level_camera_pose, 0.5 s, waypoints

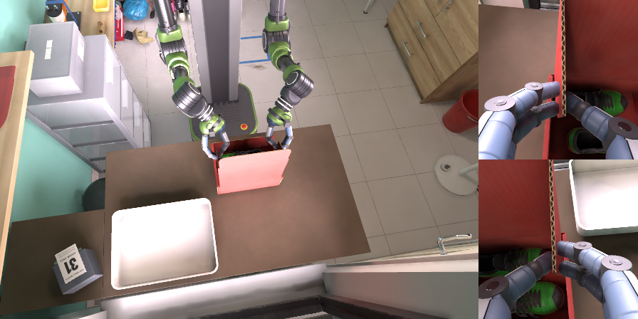R -51 942 403, 12 74 -66, -99 0 -17, 0, tips 0 -9 144, 12 6 145, -12 7 144. L 183 942 439, 9 74 -67, -99 0 -14, 0, tips 0 10 144, 12 -5 145, -12 -5 144. Base. Camera 1171, 3 93 38, 100 -3 0
R487736351512574434401500483000t500500500i500500500m500500500 L546735360509574433401500486000t500500500i500500500m500500500 B500500500

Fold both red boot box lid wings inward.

R487747361514544411401500484000t500510495i500486493m500496498 L542747369513544411401500485000t500489495i500513494m500502499
